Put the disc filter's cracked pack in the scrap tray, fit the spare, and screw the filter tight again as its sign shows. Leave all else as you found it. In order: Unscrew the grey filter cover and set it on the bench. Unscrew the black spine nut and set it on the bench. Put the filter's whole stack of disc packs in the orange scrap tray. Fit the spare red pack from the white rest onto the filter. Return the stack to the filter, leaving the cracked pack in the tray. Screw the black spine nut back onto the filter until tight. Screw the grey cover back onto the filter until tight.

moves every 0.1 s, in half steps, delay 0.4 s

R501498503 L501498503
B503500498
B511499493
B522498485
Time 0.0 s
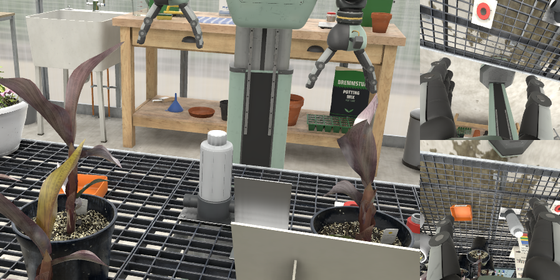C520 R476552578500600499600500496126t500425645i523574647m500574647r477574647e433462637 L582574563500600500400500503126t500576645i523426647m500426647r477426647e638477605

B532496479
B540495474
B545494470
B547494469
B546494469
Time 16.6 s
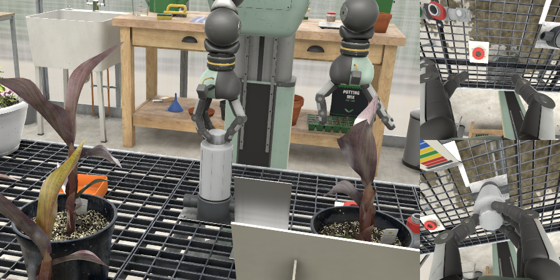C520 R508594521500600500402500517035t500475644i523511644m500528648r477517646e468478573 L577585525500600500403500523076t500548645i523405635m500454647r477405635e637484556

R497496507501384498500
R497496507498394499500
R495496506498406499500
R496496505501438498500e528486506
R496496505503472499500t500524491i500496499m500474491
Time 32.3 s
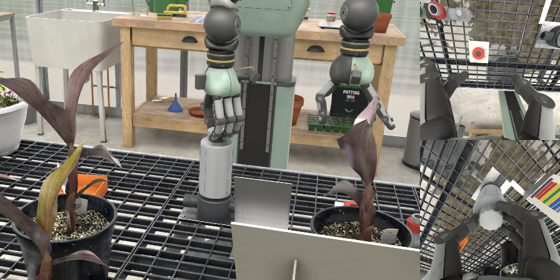C520 R507593522501600500574499433036t500474644i523518644m500528647r477519645e457492570 L577585525500600500403500523076t500548645i523405635m500454647r477405635e637484556

R499496497498382499500e524470504
R501496498498382499500
R501496498498384499500t500514496i500498500m500484496r500497499
R500496500500384500500e531470505
R502496501500382500500
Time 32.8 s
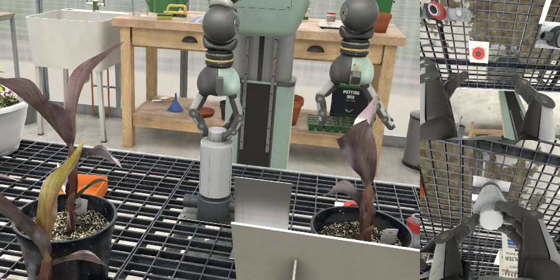C520 R506593522501600500597499525036t500475644i523518645m500529647r477519645e461485571 L577585525500600500403500523076t500548645i523405635m500454647r477405635e637484556

R502496501498388499500
R501496503499388497500t500512497i500500499e513492501
R501496503498386499500t500513496i500499500m500483496e501504498
R500496504498388499500t500514496e501504498
R500496504500390500500e504502500
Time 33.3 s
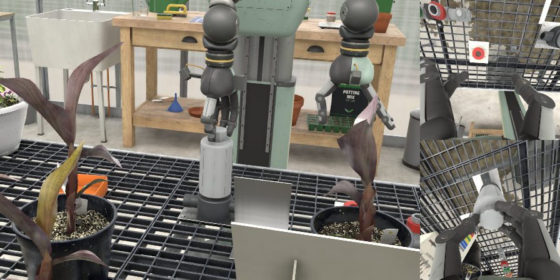C520 R507593521500600500523500597036t500475644i523517645m500529647r477519645e468477573 L577585525500600500403500523076t500548645i523405635m500454647r477405635e637484556

R500496504500392500500e505502498
R498496504500388500500e503502499
R498496505499386497500e501502498
R498496505499386497500e500502500
R496496505498390499500e503502499
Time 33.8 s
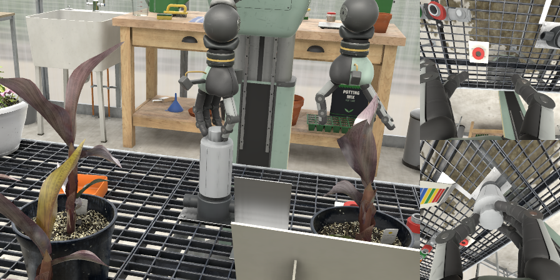C520 R507592521500600500427500569036t500475645i523517645m500528647r477519645e468476573 L577585525500600500403500523076t500548645i523405635m500454647r477405635e637484556

R496496505500390500500e503502499
R496494505500388500500
R494494504500384500500
R494492504498388499500
R495492502498402499500
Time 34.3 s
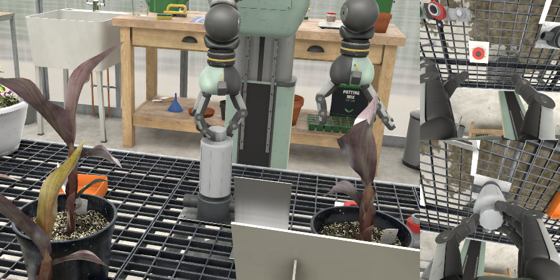C520 R508592522500600500404500471036t500474645i523517645m500528647r477518645e468476573 L577585525500600500403500523076t500548645i523405635m500454647r477405635e637484556

R495492502500426500500e532480508
R497494503500464500500e524490504
hold
R498498504t500511497i500501500m500486496r500500501
R498498504500500500500t500510497i500502500
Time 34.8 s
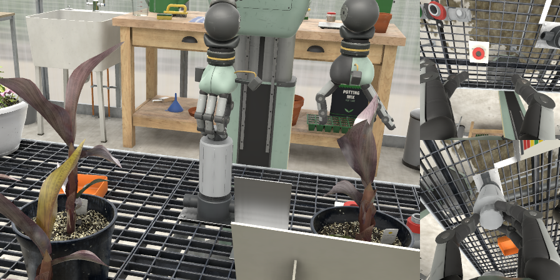C520 R507591522500600500476500403036t500474645i523517645m500528647r477518645e476469576 L577585525500600500403500523076t500548645i523405635m500454647r477405635e637484556

R498492504500504500500t500509497
R497478501500516500500m500486496
R497456501500534500500
R498432504500552500500
R498414504500566500500 L492498503498502499500
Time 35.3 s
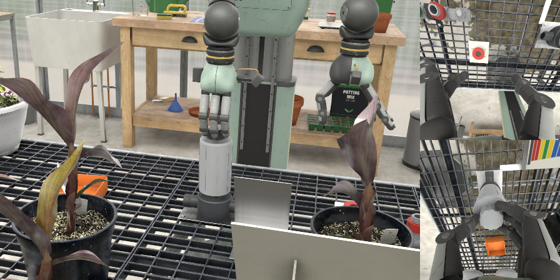C520 R507591522500600500480500402036t500474645i523518645m500529647r477519646e476469577 L577585525500600500403500523076t500548645i523405635m500454647r477405635e637484556

R498408504500574500500t500511497i500499500m500485496r500498499 L479500502498508499500
R494416513500570500500t500512497e465478519 L462502502500518500500
R484434535500556500500i500498500m500484496e451480522 L439502499500528500500
R472454558501538498500 L420504497500536500500
R460472583501518498500 L404506499500544500500
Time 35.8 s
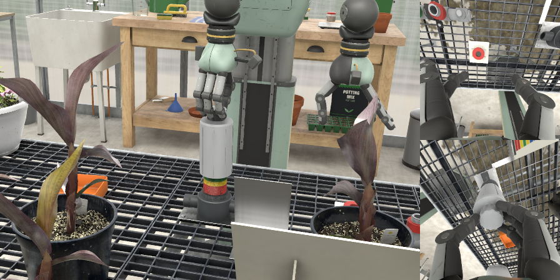C520 R507573522500600500435500424036t500474645i523518645m500528647r477519646e471461582 L575585525500600500403500526076t500548645i523405635m500454647r477405635e636484555

R456488598e421488539 L397506500500548500500
R453496604502500501500e417498537 L397506500500550500500e398494474
R454498602 L398506498497548501500
R455498600 L399506496497548501500
R457502601 L398508498500548500500
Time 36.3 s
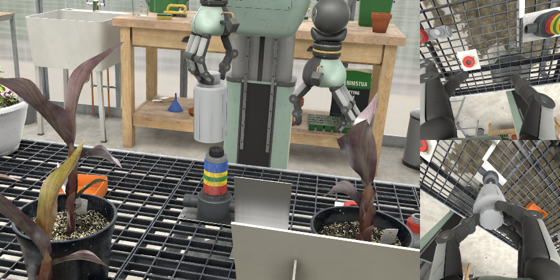C520 R500562536501600499415500447036t500475645i523517645m500528647r477519646e452454592 L556587524500600500416500554076t500548645i523405635m500454647r477405635e616482547

R457512601 L398508498500548500500
R460528594e430532530 L401506497499548502500
R467554579e430566499 L409506497499544502500
R476578559e452574476 L426506498500534500500
R486596535e474578455 L448504499499526502500
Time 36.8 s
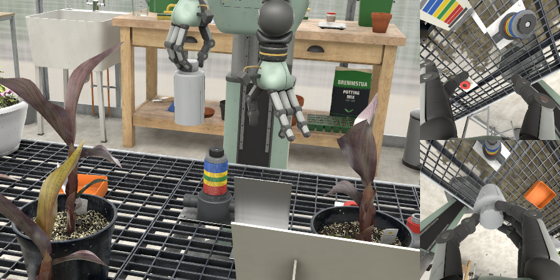C520 R488563563501600499415500447036t500475645i523517645m500528647r477519646e433453606 L528589523501600500449500586076t500548645i523405635m500454647r477405635e588483543

R497602516e483590444 L472500498499516502500
R503604508e483608444 L492498499
R505598504e491602452
R503580503e494586469
R503564503e491576481
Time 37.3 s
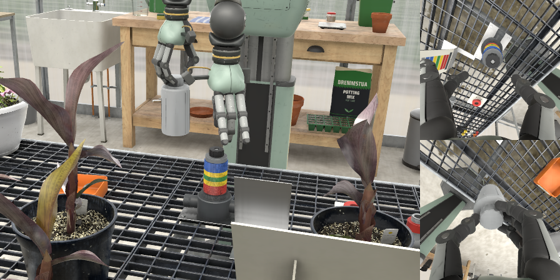C520 R480582579501600500415501447036t500475645i523517645m500528647r477519646e421473599 L508591522500600500480500598076t500548645i523405635m500454647r477405635e571484546

R503542503 L503498503
R502522501
hold
hold
hold
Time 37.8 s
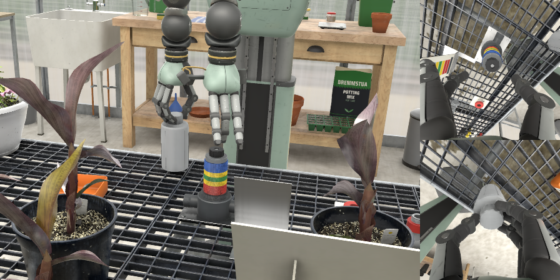C520 R480605579501600500415501447036t500475645i523517645m500528647r477519646e419495591 L507591522500600500481500598076t500548645i523405635m500454647r477405635e570484546

hold
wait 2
L504498502
hold
hold
L504500502
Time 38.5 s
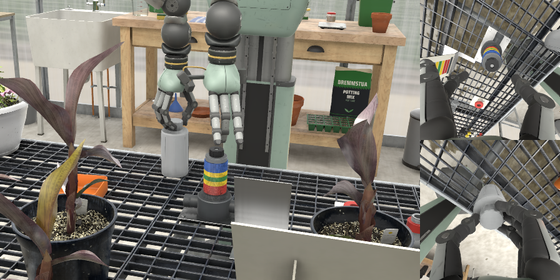C520 R480607579501600500415500447036t500474645i523517645m500528647r477519645e419496590 L507591522500600500481500598076t500548645i523405635m500454647r477405635e570484546

Rm500483495
R501500503t500511497m500486496r500499500 L504500502500502500500i500493494m500501500r500493494
Rt500504499m500494499 L501508503500512500500t500496500m500504500
R504500502500498500500t500499500i500501500m500501500r500501500 L498520505498526499500t500493500m500507500
R502500501 L497534507498538499500t500490500m500510500e474502508
R502498501m500501500r500501500 L495540506499546502500t500491500m500511500e454476525
R501488503t500499500i500502500m500501500r500502500 L498536505499544502500t500490500m500512500e440462536
R501478503t500498500i500503500m500502500r500503500 L501528503500536500500t500489500m500512500e439468538
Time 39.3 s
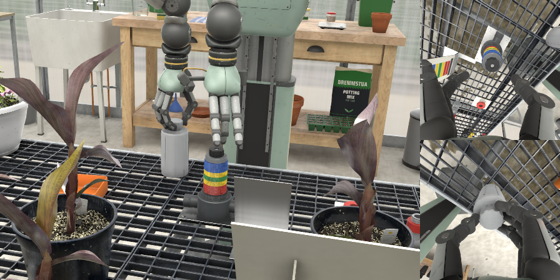C520 R480607579501600500415500447038t500473645i523517645m500529647r477519646e419496590 L507594522500600500490500600070t500545645i523401632m500458647r477401632e569485546

R501464503t500494500i500508501m500505500r500508501 L504516502500522500500t500488500m500512500e463486523
R502450501t500491500i500513501m500507500r500512501 Lt500488500m500512500e486500507
R504452500t500489500i500516501m500509499r500514501 Lt500487499m500506499
R504466500t500489499i500515500m500510499r500514500 Lt500493499m500506499
R501480503t500488500i500514500m500511499r500513500 L503498503500496500500m500507498
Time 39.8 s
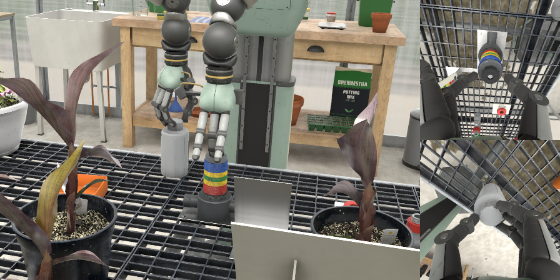C520 R480602579501600500416500446046t500469645i523523646m500533647r477525646e418493592 L506603523501600500526500597035t500529646i523400631m500476647r477400631e556478554

Rt500489500i500512500m500510500r500512500 Lt500485494i500500499m500527489r500500499
R502498501m500506500 L501498503500486500500t500473487i500503502m500542476r500503502
Rt500496500m500502500r500504500 L503498503499472502500t500468483i500506504m500547468r500506504
Rm500499500 L503498503499448502500i500505504m500546469r500505504e525524478
Rm500498500 L503498503502420501500i500503502m500547469r500503502
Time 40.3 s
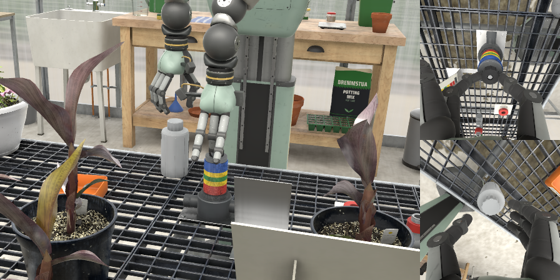C520 R480595579501600500416500446076t500454645i523544646m500548647r477544647e417488595 L506603523501600500523500597025t500523645i523401633m500481647r477401633e556478554

L501498503502400501500i500501501r500501501e534546469
L501498503500388500500i500501501r500501501e541566463
L501498503499384502500i500503502r500503502
L501498503501384503500i500502501r500502501
L501498503502384501500
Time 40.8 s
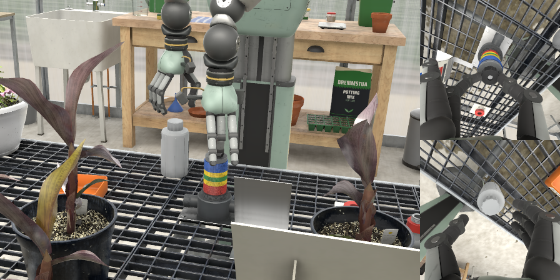C520 R480595579501600500416500446078t500452645i523547646m500547647r477546647e418488594 L506603523500600500465500594023t500521644i523410639m500481646r477410639e563484548

L502498501500382500500
L502498501499386502500
L502498501499384502500e510528493
L502498501499384502500
L502498501499384502500
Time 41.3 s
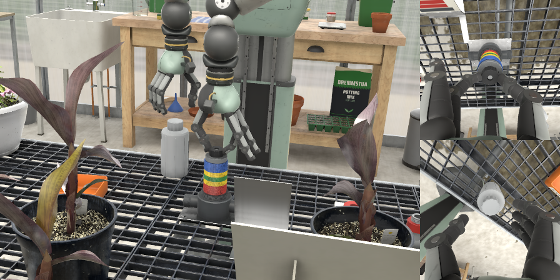C520 R480596579501600500416500446078t500452645i523547646m500547647r477546647e417488594 L506603523501600500400501502023t500522644i523416643m500481646r477416643e570497543

L502498501499382502500e506528496
L503498499499380502500e503512497
L504498500499384502500e503504499
L504500500499384502500e500504500
L504498500499382502500e503506499
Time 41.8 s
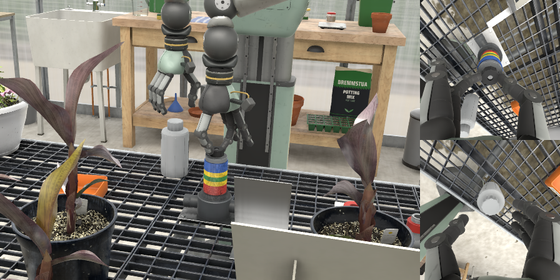C520 R480596579501600500416500446078t500452645i523547646m500547647r477546647e417488594 L506603523501600500453500412023t500522644i523416643m500481646r477416643e572504541

L504500500499380502500e500500500
L505500502500382500500e497502501
L505498502498382499500e497498501
L505498502498382499500e501504498
L505500502500384500500e501502498
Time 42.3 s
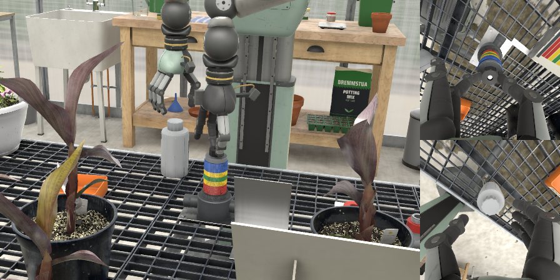C520 R480596579501600500416500446078t500452645i523547646m500547647r477546647e417488594 L506603523500600500548500413023t500521644i523416643m500480646r477416643e573505541

L505500502500380500500e498502499
L505498504498382499500e495502502
L505498504500382500500e495496502
L505498504500384500500e498504499
L505500504500380500500e496502500
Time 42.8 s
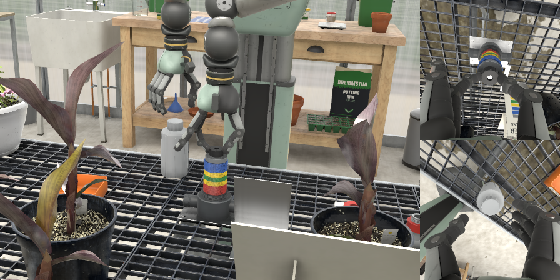C520 R480596579501600500416500446078t500452645i523547646m500547647r477546647e418487594 L506602523499600500600501504023t500521644i523416643m500480646r477416643e573505541

L503500503500384500500
L503498503500400500500e495516502
L503500503502428501500e500522500
L500500504502444501500e504558500
L503500503502464501500e503568499
